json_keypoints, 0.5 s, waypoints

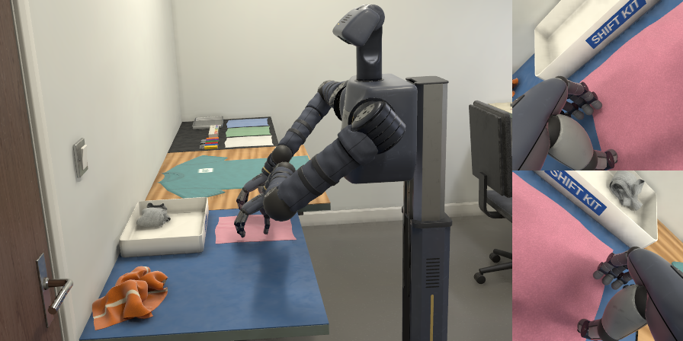R 395 -388 29, 2 0 -100, 100 0 2, 58, tips 15 11 125, 21 84 126, 4 85 125, -13 84 121, -27 82 111. L 397 -171 30, 1 0 -100, -100 1 -1, 58, tips 15 -10 124, 21 -83 125, 4 -83 125, -13 -83 122, -28 -86 109. Base. Camera 372 1731 748, 0 -97 -26, -100 1 -6
{"right": {"points": [392.6, -388.3, 148.7, 355.7, -388.0, 28.1, 433.9, -388.3, 29.5], "thumb": [15.0, 11.2, 124.7], "index": [21.3, 84.3, 125.6], "middle": [3.7, 84.6, 125.3], "ring": [-12.7, 84.3, 121.4], "little": [-26.7, 82.4, 111.0]}, "left": {"points": [395.7, -171.9, 149.5, 358.4, -171.2, 29.0, 436.3, -171.7, 30.1], "thumb": [14.6, -10.3, 124.1], "index": [21.2, -83.1, 125.0], "middle": [4.0, -83.3, 125.1], "ring": [-13.0, -83.5, 122.0], "little": [-27.7, -86.2, 109.0]}, "base": [0.0, 0.0, 0.000]}

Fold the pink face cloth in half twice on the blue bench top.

{"right": {"points": [392.7, -388.9, 133.6, 355.8, -388.6, 12.9, 433.9, -389.0, 14.3], "thumb": [15.0, 9.9, 124.7], "index": [21.3, 82.8, 125.6], "middle": [3.7, 82.8, 125.2], "ring": [-12.7, 84.2, 121.4], "little": [-27.8, 85.9, 109.4]}, "left": {"points": [395.6, -171.9, 134.1, 358.2, -171.3, 13.5, 436.4, -171.8, 14.6], "thumb": [14.7, -10.2, 124.1], "index": [21.2, -83.3, 125.0], "middle": [4.0, -83.5, 125.1], "ring": [-12.9, -83.7, 122.0], "little": [-27.5, -85.3, 109.0]}}
